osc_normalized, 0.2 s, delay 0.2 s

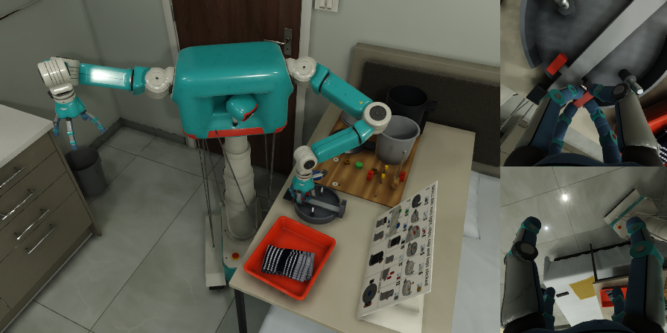R 321 -495 450, 0 0 -100, 0 100 0, 126, tips 0 -73 123, 72 0 123, 0 72 123, -72 0 123. L 335 235 52, 0 -1 -100, 50 87 -1, 25, tips 0 18 123, 10 0 124, 0 -21 123, -11 0 123. Base. Camera 1357 -8 1239, -72 3 -70, 8 100 -3

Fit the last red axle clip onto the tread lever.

[0.000, 0.000, 0.000, 0.000, 0.000, 0.000, -1.00, 0.000, 0.000, 0.000, 0.000, 0.000, 0.000, 0.000, 0.000, 0.000, 0.000, 0.000, 0.000, 0.003, 0.008, -0.022, 0.000, 0.000, 0.000, 0.84, 0.000, 0.000, 0.000, 0.000, 0.000, 0.000, 0.000, 0.000, 0.000, 0.000, 0.000, 0.000, 0.000, 0.000, 0.000]
